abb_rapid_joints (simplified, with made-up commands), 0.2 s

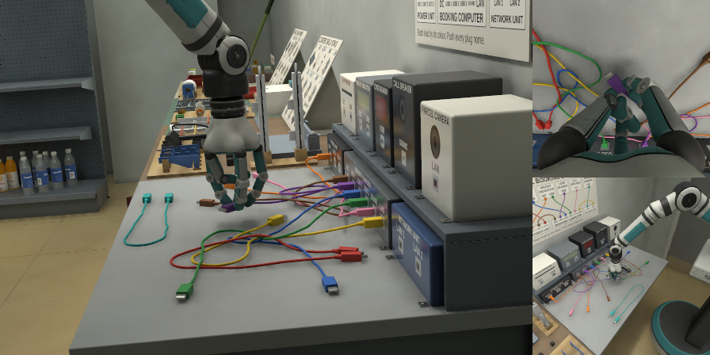R joints -35 54 84 -1 42 -3, 560 348 47, 0 -1 -100, 78 62 -1, 30, tips 0 28 100, 14 -3 149, 12 16 147, -12 17 146, -14 -3 148. Torso joints 710. Base. Camera 565 -905 379, 4 97 -23, 100 -6 -7
MoveAbsJ [-35.0,53.9,83.9,-0.8,42.5,-2.9], v10, fine, tool0;
g_MoveTo 30.1;
Set_thumb [0.0,28.3,99.7];
Set_index [14.4,-3.4,148.8];
Set_middle [11.6,16.3,146.9];
Set_ring [-12.3,16.9,146.3];
Set_little [-13.9,-3.2,148.2];
Set_torso [710.2];
Set_base [0.0,0.0,0.0];

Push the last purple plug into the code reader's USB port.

MoveAbsJ [-35.4,52.2,82.2,-4.8,46.4,-18.3], v200, fine, tool0;
g_MoveTo 30.2;
Set_thumb [0.0,28.3,99.6];
Set_index [3.8,-2.4,143.5];
Set_middle [11.6,16.2,146.9];
Set_ring [-12.6,17.5,147.1];
Set_little [-2.6,-1.3,142.4];
